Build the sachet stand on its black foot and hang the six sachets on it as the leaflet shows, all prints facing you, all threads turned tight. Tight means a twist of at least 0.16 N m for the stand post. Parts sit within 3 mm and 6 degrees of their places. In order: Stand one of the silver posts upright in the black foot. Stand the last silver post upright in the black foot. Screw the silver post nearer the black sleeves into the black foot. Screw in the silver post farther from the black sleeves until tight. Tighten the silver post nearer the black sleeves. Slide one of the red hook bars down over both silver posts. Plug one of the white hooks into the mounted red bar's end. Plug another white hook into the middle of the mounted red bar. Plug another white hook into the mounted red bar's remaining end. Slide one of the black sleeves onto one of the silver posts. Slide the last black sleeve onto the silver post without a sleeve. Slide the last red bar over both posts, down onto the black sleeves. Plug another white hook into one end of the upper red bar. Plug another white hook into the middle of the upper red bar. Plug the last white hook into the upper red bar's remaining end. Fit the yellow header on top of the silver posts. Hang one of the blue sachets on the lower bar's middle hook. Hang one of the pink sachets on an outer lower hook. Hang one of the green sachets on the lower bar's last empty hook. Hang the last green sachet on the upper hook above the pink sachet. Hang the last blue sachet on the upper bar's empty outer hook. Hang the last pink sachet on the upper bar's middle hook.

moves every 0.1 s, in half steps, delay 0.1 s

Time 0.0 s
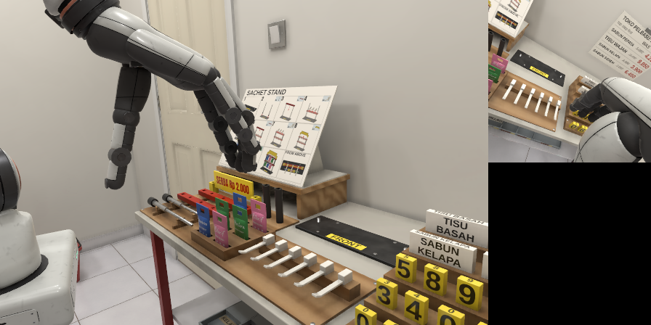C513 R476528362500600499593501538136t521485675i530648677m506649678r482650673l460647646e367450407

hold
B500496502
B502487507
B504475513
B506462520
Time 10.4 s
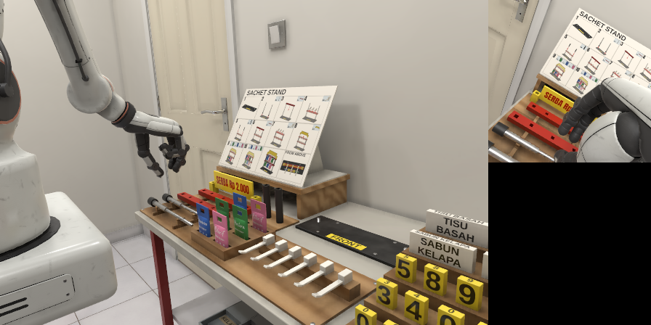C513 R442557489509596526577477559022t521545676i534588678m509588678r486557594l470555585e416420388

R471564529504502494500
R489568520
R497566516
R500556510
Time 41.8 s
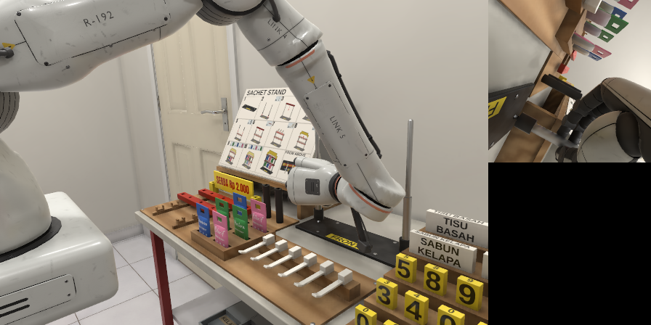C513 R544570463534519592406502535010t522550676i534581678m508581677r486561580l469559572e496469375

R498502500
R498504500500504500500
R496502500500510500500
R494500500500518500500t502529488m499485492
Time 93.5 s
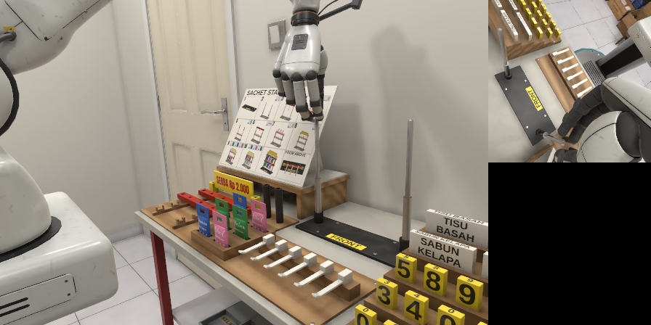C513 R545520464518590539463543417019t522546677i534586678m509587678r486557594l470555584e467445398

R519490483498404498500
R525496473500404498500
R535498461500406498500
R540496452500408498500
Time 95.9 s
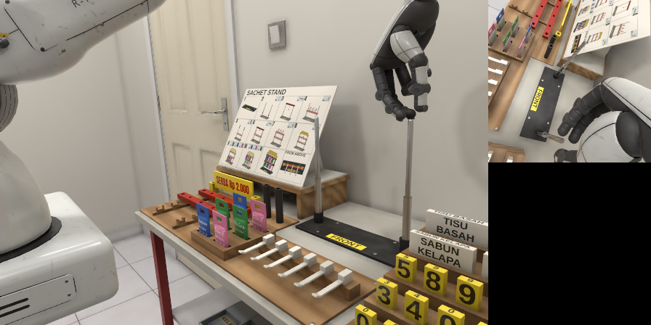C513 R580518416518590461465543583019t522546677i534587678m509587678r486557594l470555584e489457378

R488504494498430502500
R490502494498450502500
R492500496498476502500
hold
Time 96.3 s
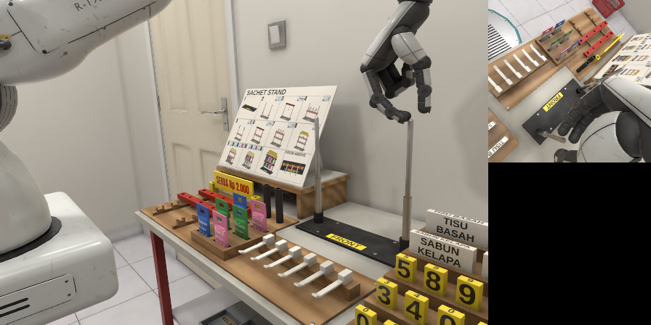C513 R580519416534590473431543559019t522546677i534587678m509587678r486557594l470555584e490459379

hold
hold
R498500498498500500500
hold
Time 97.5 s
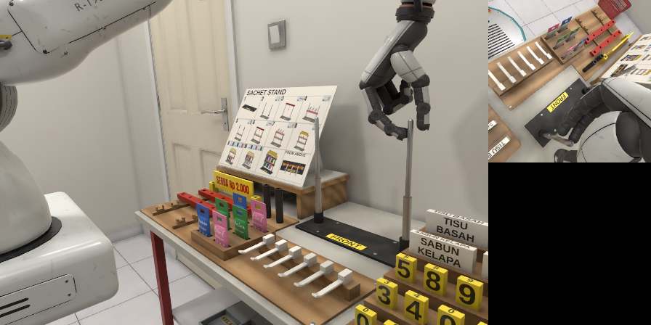C513 R580528416533590472430543557019t522546677i534587678m509587678r486557594l470555584e490459379

hold
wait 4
R498498500
hold
R498498500
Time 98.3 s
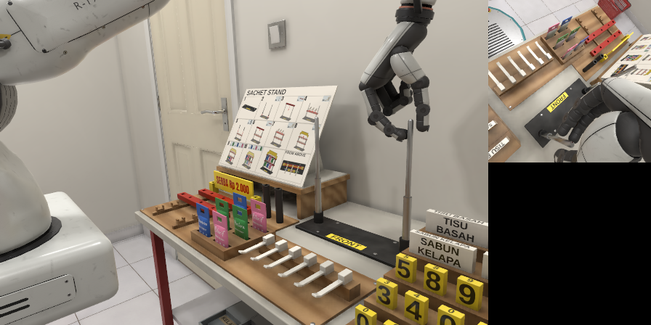C513 R580528416533590472430543557019t522546677i534587678m509587678r486557594l470555584e489458379

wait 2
Rt500503500i500496500m500496500
Rt500505500i500495500m500495500
Ri500495500m500495500
Rt499505500i500494500m500495500
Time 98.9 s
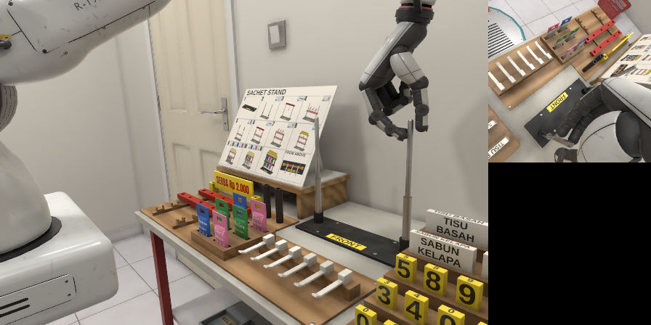C513 R580528416533590472430543557013t522549677i534583678m509583678r486557594l470555584e490459379

Rt499504500i500494500m500495500
Rt500505500i500494500m500494500
Rt501506498i499497499m500496498r500500499
Rt502518493i498493496m499492495r500501496l500501497
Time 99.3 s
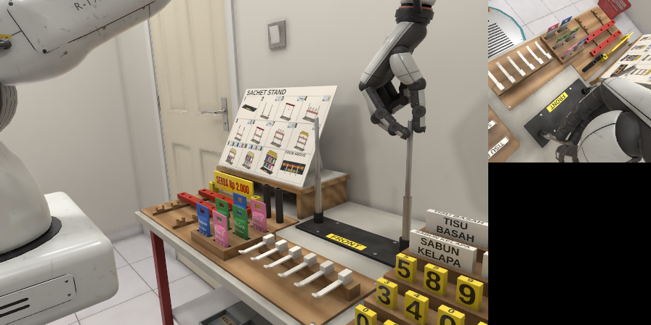C513 R580528416533590473430543557004t521553677i534576678m509579679r486557594l470555584e490458379

Rt503527489i497490495m499487493r500500496l501501496
Rt502522491i498492496m499490494r500500496
R494498500500506500500t502523491i498492497m500490495r500500496l501501496
R496496502500526500500t503526489i498491496m500489494r500500496
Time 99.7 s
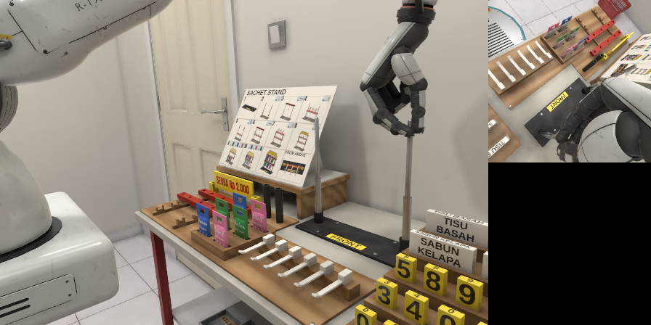C513 R580528416533590473430543557000t522557675i533572676m508576677r486557590l470556581e490459379

R498496504500550500500t503527488i498491496r500501496l500501497
R498496506500572500500m499488494r500501496l500501497
R500496506500584498500t503526489r500501496l500501497
R500496508502592498500m499492496r500501496l500501497
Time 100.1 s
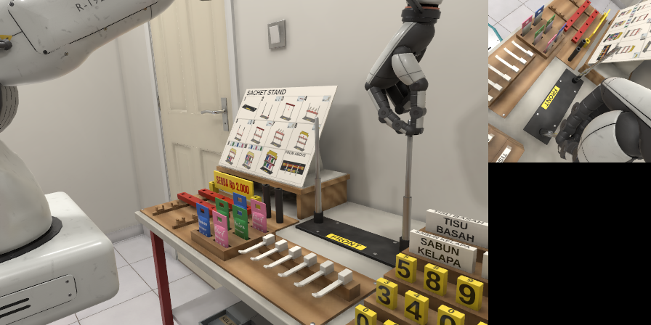C513 R581528415522590463453543577000t522561674i533569675m508572674r486558585l470558576e490459378

R502496510502594498500l500501497
R504496510502592498500t504523490i497492497r499502498
R504496508502590496500m500495498
R506496506502590496500r499502499
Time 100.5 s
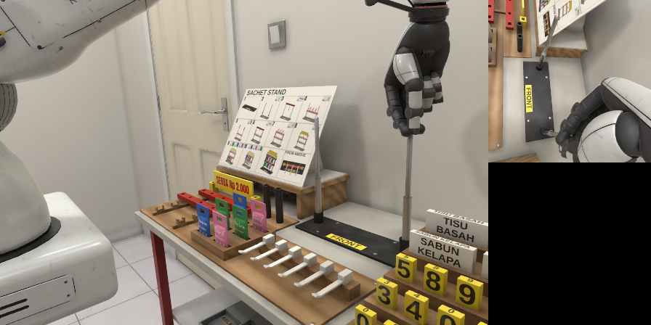C513 R580528415493590457513544589000t521562674i533570675m508568673r486559581l469559573e489455376

R508496504502588496500i498491496r500502499
R510496502502590496500
R510496500500590496500t503525489
R510496498498586496500
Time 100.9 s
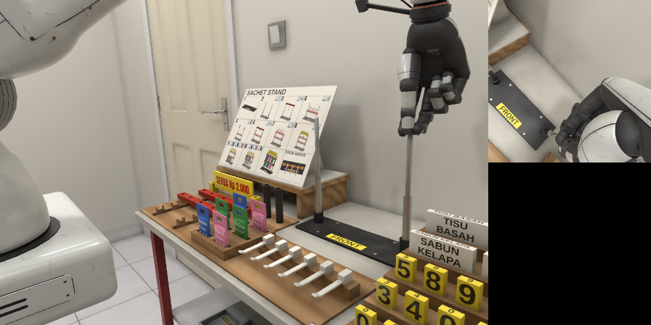C513 R579528415468590471566543561000t522561674i533570675m508568673r486561580l469559572e485449374

R510496496498588496500
R510496494498590496500
R508496492498592496500
R508496490498592498500
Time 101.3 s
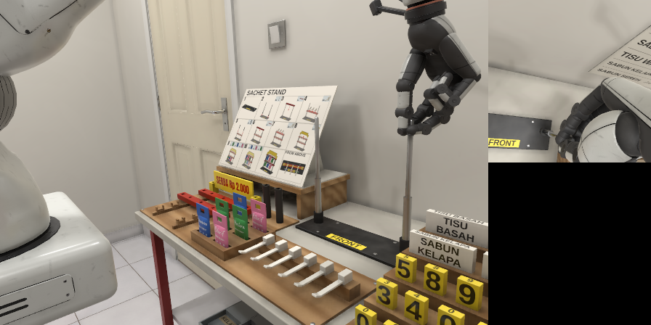C513 R579528416457590497590543508000t522561674i533569675m508568673r486561580l469559572e481444374

R506496488498596498500
R503496486498598500500
R501496484496602500500
R499496484496606500500m500495497
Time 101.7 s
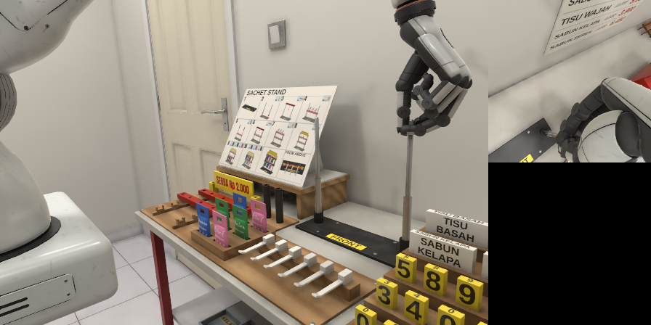C513 R579528417467591526573542447000t522561674i533570676m508568673r486561580l469559572e479441375

R497496484498608502500
R493496484498612502500
R491496484498616502500
R489496486498616502500
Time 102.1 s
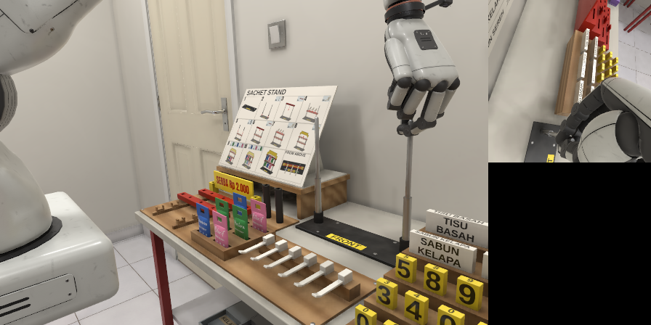C513 R580528417497590542512543410000t522561674i533570675m508568673r486561580l469559572e479443377

R488496488500618504500
R486496491500616504500
R486496493502612504500
R484496497502612502500
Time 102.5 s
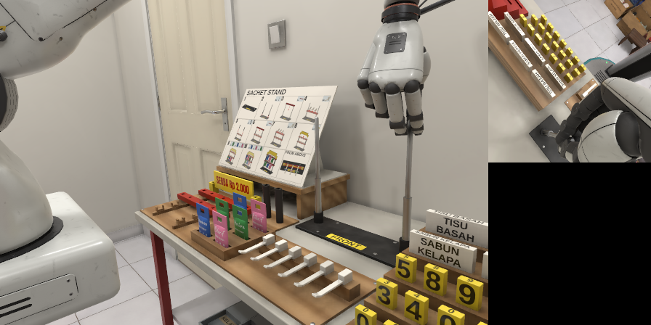C513 R581528417531590530439543433000t522560674i533569675m508567673r486561580l469559572e483450380

R486496499502600502500
R486496499502582502500m500496498
R486496499504558502500
R488496498504530502500
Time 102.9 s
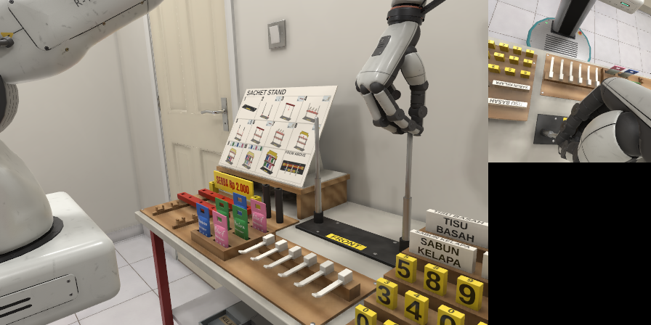C513 R581528416543590502410543491000t521560675i532568675m508567673r486561580l469559572e488456381

hold
hold
R486496497t503525489i498493497
Rt502514495i499501500m500504501r500499502l501499502
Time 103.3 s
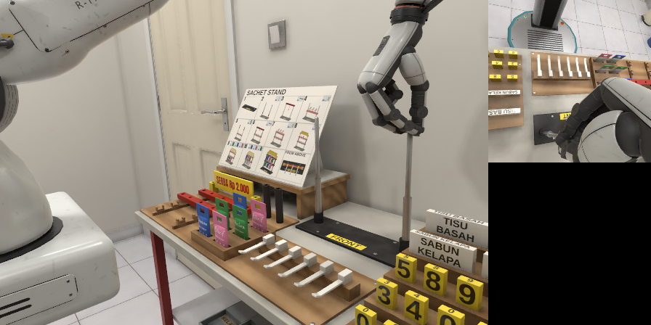C513 R581528416543590498410543504000t521560675i532568675m508567673r486561580l469559572e488457380

Rt501497500i501511502m501514504r500497509l501498505
Rt500487502i501514502m501519505r500497512l501497511
Rt500486502i502514503r500498509
R492498498t500488502i501515503m501518505r500498504
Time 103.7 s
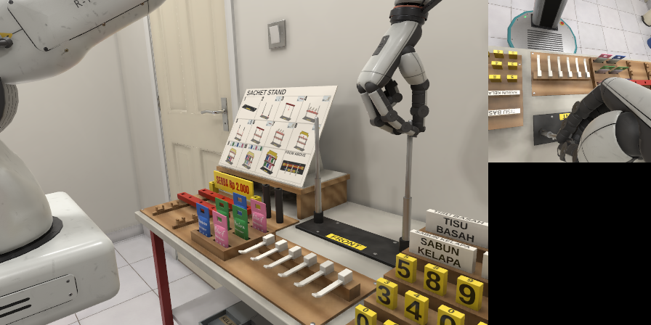C513 R580528416543590498410543504000t522554676i533576676m508574674r486558588l470557579e488456380

Rt500495500i500507501m500506501r500499502l500500502
Rt501500500i500502500m500501500r500500502
R498498498500494500500t500502500m500497500
R498498496500472500500t500502500m500497500
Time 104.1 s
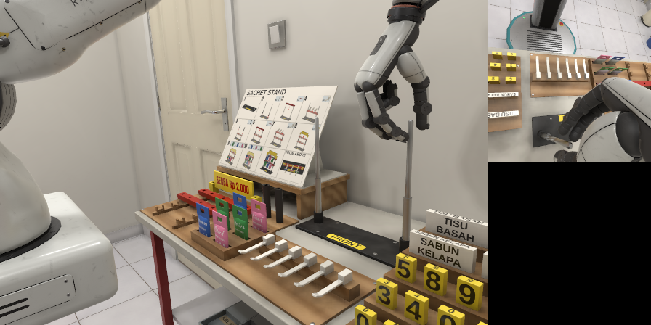C513 R579528416543590498410543504023t521544677i534588678m509589678r486557593l470556584e488456380

R500498494500446500500i500499500
R500498490500420500500
R502498490500402500500
R504498490498392500500
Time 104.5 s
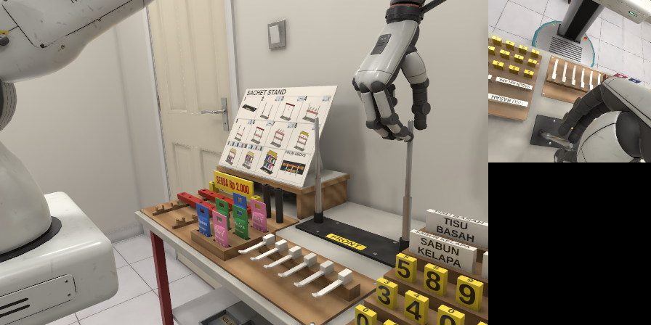C513 R580528416540590514415543470019t522546677i534587678m509586678r486557594l470556584e486453380

R506498492498388498500
R506498494498386498500
R506498496498388500500
R508498498498388500500
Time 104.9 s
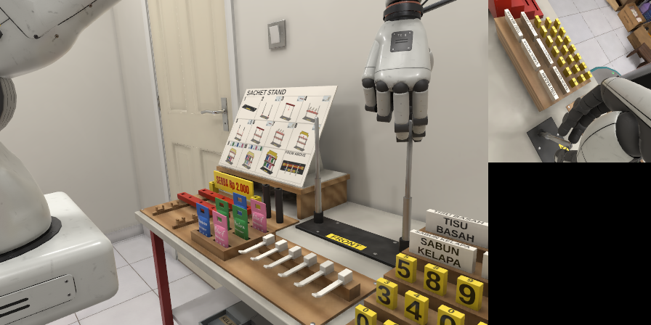C513 R580528415517590539466543416019t522546677i534587678m509586678r486557594l470556584e482446378

R510498500498386498500
R510498502500388498500
R508496506500390498500
R506496506500394496500
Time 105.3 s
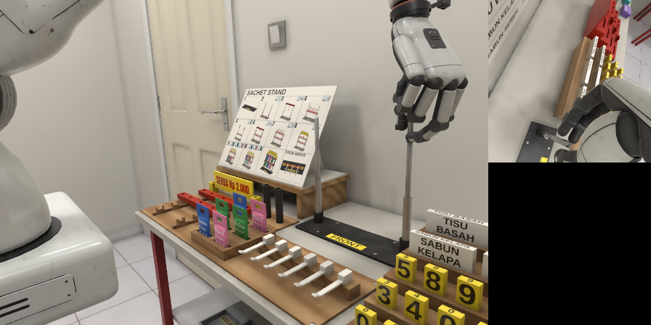C513 R580528415480591537540542419019t522546677i534587678m509586678r486557594l470556584e480444376

R504498508502400496500
R502498508502404498500
R502498508502408498500
R500498506502410498500
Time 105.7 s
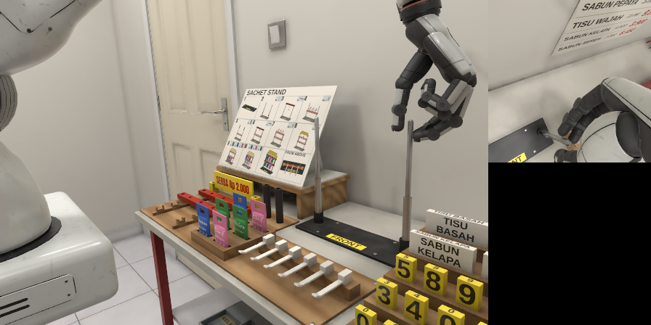C513 R580528416459591512586542471019t522546677i534587678m509586678r486557594l470556584e481443375

R498498506504412498500
R498496508504412498500
R496496508502412500500
R494498508502412500500
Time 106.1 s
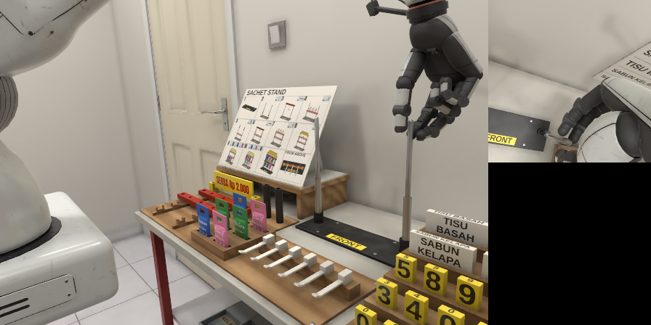C513 R580528416461591484585542531019t522546677i534587678m509586678r486557594l470556584e483446374

R492498506502412500500
R492498504502412502500
R492498504502412502500
R490500502502412502500
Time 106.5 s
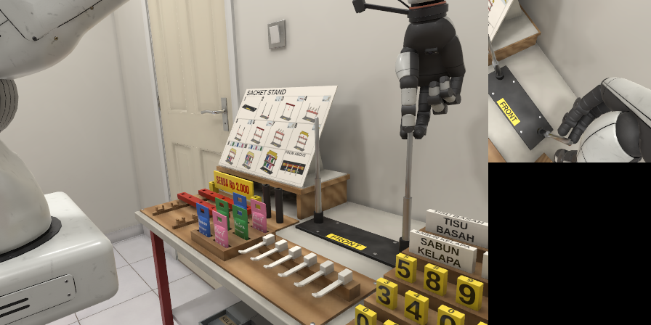C513 R580527416479590462547543577019t522546677i534587678m509586678r486557594l470556584e486450375

R488500500502410502500
R488500500500408502500
R488500498500410502500
R488498496500410504500
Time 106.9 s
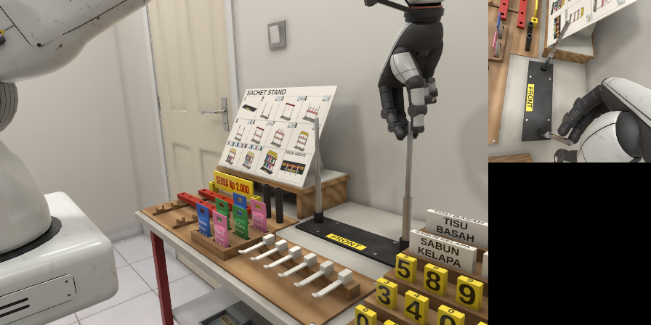C513 R580528416508590457488543589019t522546677i534587678m509586678r486557594l470556584e488454377

R490498494498416504500
R492500496498430502500
R492500496498450502500
R494500496498476504500
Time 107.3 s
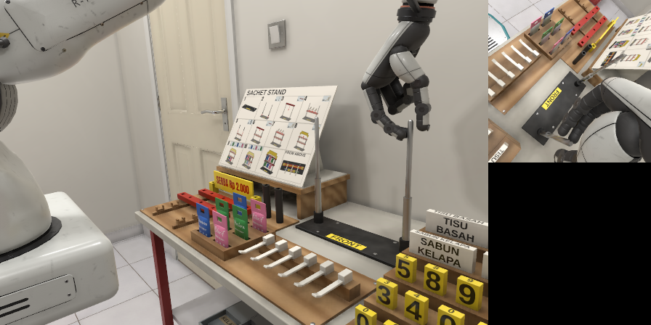C513 R580527416532590470437544565019t522546677i534587678m509586678r486557594l470556584e489457378

R496500498
hold
hold
hold
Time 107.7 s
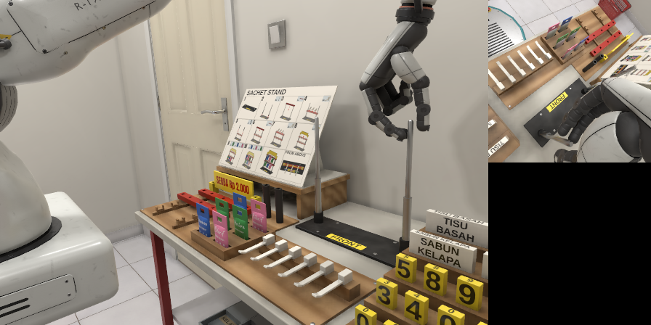C513 R580528416533590473430543557019t522546677i534587678m509586678r486557594l470556584e490459379

Rt500502500i500498500m500498500
Rt500505500i500495500m500494500
Rt500505500i500495500
Rt500505500i500495500m500494500
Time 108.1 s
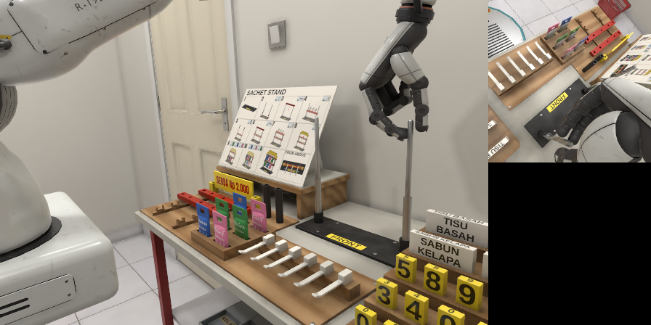C513 R580528416533590472430543557012t522549677i534583678m509582678r486557594l470556584e490459379

Rt500505500i500495500m500494500
Rt500505500i500495500m500498499
Rt499500500i500494500m500500499
Rt500505498i499498499m500496498
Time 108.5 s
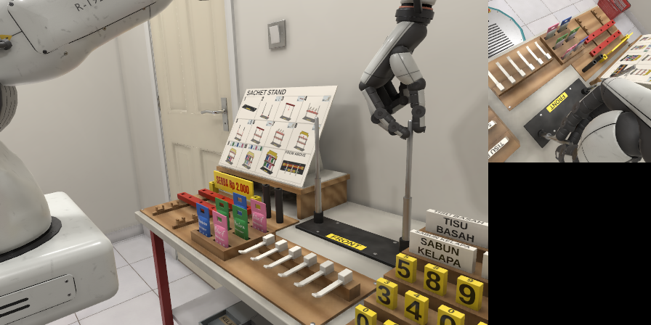C513 R580528416533590473430543557004t522553677i534577678m509580679r486557594l470556584e490459379

Rt501516494i498494497m499489496r500500497l501500498
Rt503528489i497490495m499484493r500500496l501500496
R496498498500502500500t503529489i497489495m499485493r500500496
R496498500500520500500t503530488i497488495m499485493r500500496l501501496
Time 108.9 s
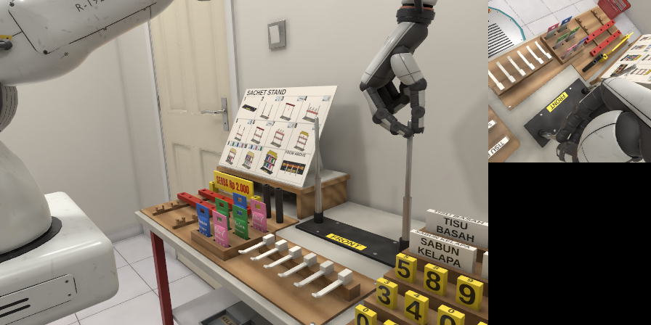C513 R580528416533590473430543558000t522557676i533574677m509575677r486557591l470556581e490459379

R498496502500542498500r500500496l501501496
R500498504500564498500r500500496
R500498506500584500500m499491495r500501496l500501497
R502498506500592500500t503528488m499490494r500501496l500501497
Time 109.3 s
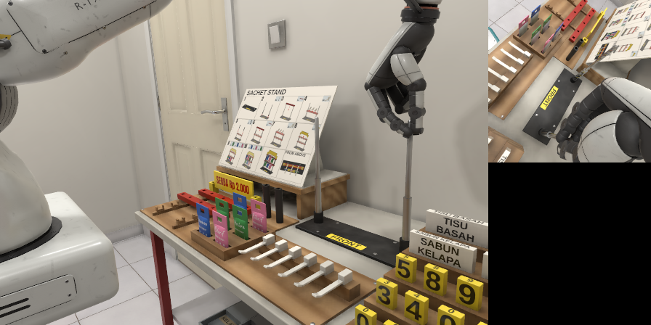C513 R580528415521590462456543579000t522559675i533573677m509571676r486557586l470557577e490459378

R504498506500592498500
R504498506502592496500r499501497l500501497
R504496506502592496500
R506496506502590496500
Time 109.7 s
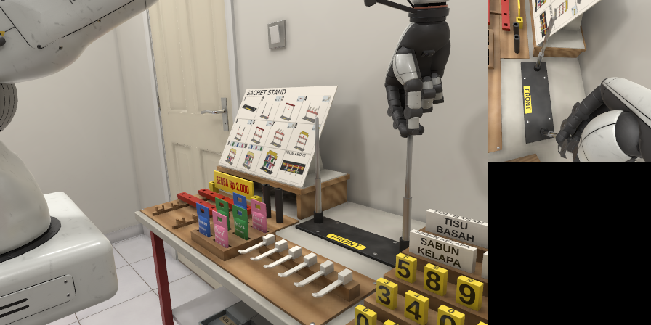C513 R580528415491590457516543589000t522561675i532572676m508569674r486558581l470559573e489455376

R508496504500586496500r500502499l500501499
R508496502500588496500
R508496500500588496500
R508496498500588496500r499502499
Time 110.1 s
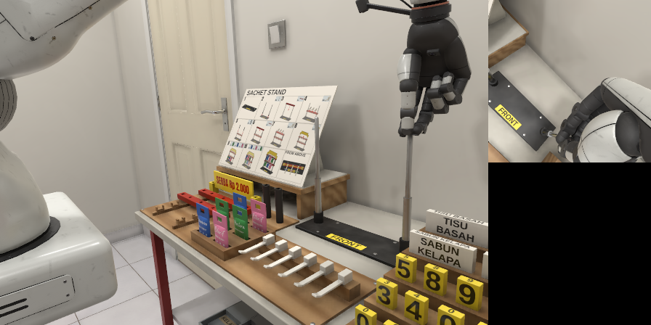C513 R579528415467590472568543560000t522561675i532571676m508568674r486560580l469560572e485449374

R510496496498590496500
R508496494498590496500
R508496492498588498500
R508496490496590498500
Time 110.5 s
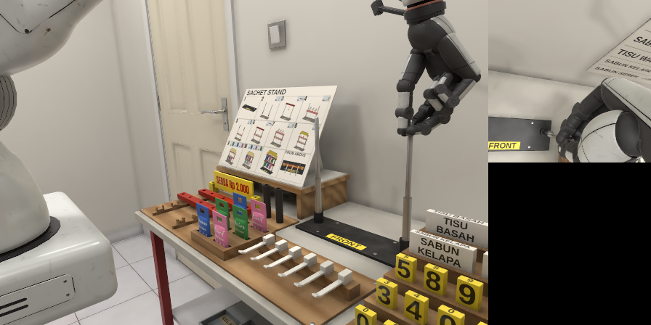C513 R579528416458591499590542505000t522561675i532571676m508568674r485561579l469560572e481444374

R506496488496594498500
R503496486496596498500
R501496486498600500500
R499496484498604502500
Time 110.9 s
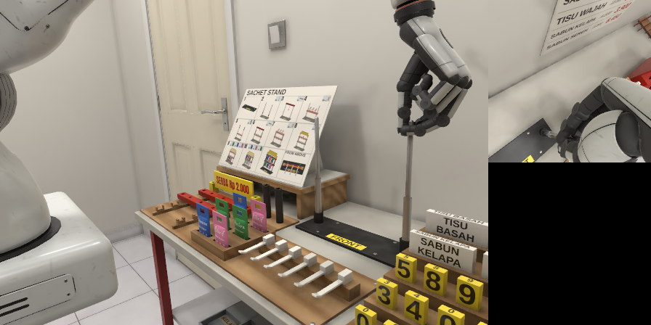C513 R579528417468591527571542444000t522561675i532571676m508568674r485561579l469560572e479441375

R495496484498610502500
R493496484496612502500
R491496484498614502500
R489496486498616504500
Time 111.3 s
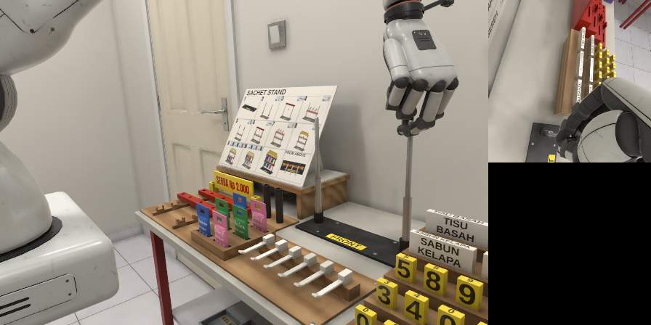C513 R580528417498591542508542410000t523561675i532571676m508568674r485561579l469560572e479443377

R488496488500618504500
R486496491500618504500
R486496495502614504500
R486496497502612504500
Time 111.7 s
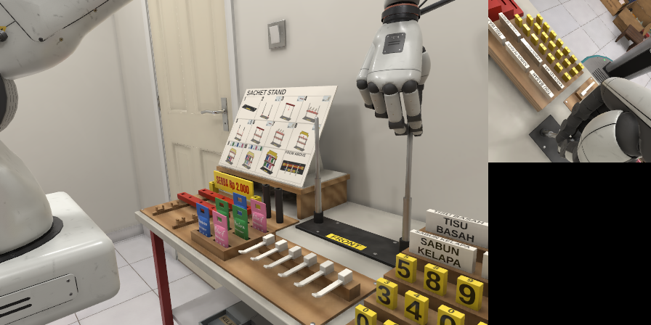C513 R581528417532590529436543436000t523561675i532571676m508567673r485561579l469560572e483449380

R486496499502608502500
R486496499502588502500
R486496499504566502500
R488494498504538502500
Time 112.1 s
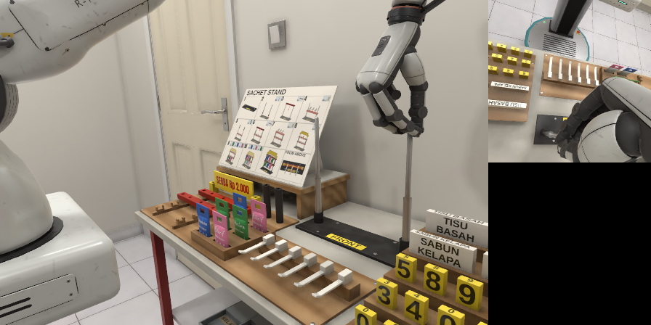C513 R581528416543590501410543493000t522560675i532570676m508566673r485561579l469560572e488456381

hold
R488496496502502500500
hold
hold
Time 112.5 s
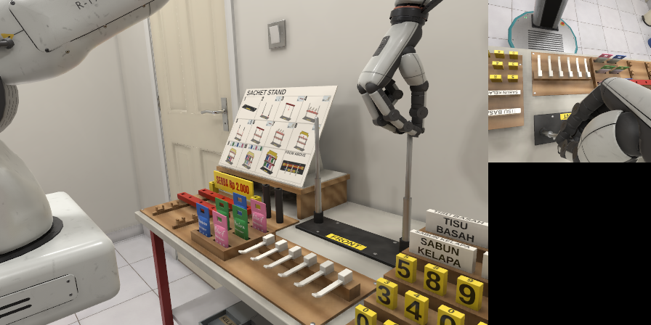C513 R581528416543590497410543503000t522560675i532570675m508566673r485561579l469560572e488457380

Rm500495497
R486494499t502519492i499497498m500500499r500499502l501499502
Rt500501498i501507501m500511503r501496505l501498503
Rt499488501i501511501m501519504r500497511l501497510
Rt499486502i501513502m501520505r500499507l501498506
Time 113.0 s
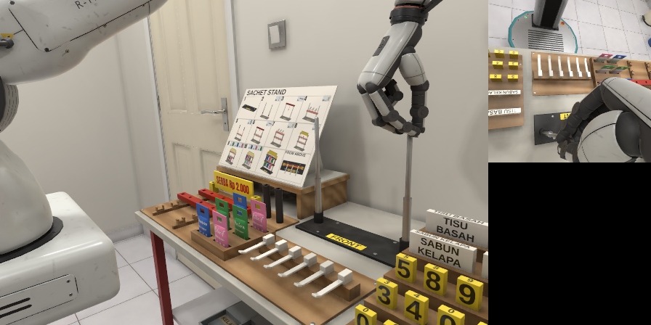C513 R581528416543590497410543503000t522558675i532572675m508569673r486558583l469558575e488457380

Rt499487502i501516503m501519505r500500504l500499503
Ri501508502m500507502r500500503l500500502
Rt500499500i500502500m500500501
R500500498500498500500t500502500i500498500m500497500r500500503l500500502
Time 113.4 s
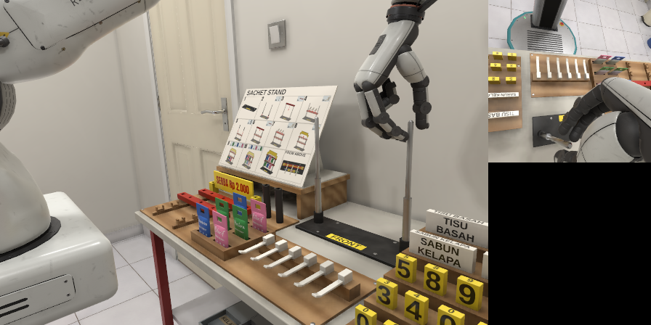C513 R579527416543590497410543504024t521544677i534589678m509590678r486557591l469556581e487456380

R498498496500480500500r500500502l500500502
R498498494500456500500
R500498492500428500500l501499501
R502498490500406500500l501499501
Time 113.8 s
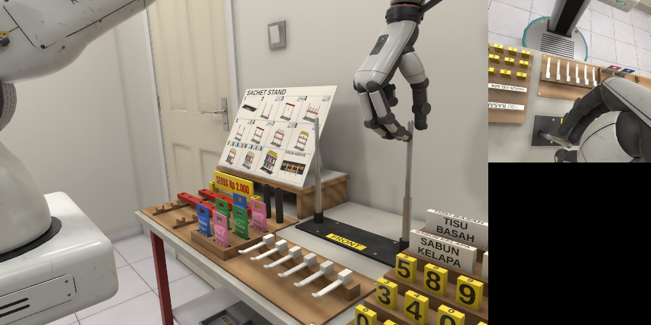C513 R580528416542590507411543483019t521546677i534587678m509587678r486557593l469556584e487455380

R502498490498392500500
R504498492498386500500
R506498494498388500500
R508498494498386500500
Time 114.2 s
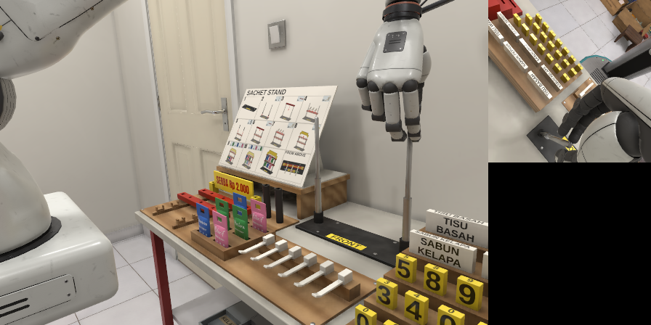C513 R580528416523590536452543423019t521546677i534586678m509587678r486557594l470555584e483449379

R508498498498388500500
R510498500498386498500
R510498502500388498500
R508496504500392498500
